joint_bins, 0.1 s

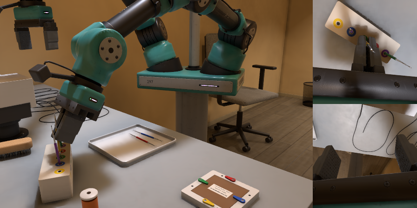R joints -8 41 83 -23 61 20, 707 -244 254, 0 0 -100, 0 -100 0, 94. L joints -15 73 53 -24 29 5, 899 9 93, 48 -23 -85, -41 -91 1, 3. Camera 1253 377 293, -87 -40 -28, -41 91 -2

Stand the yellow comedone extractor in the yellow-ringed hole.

128 128 128 128 128 128 255 127 123 131 129 131 127 0
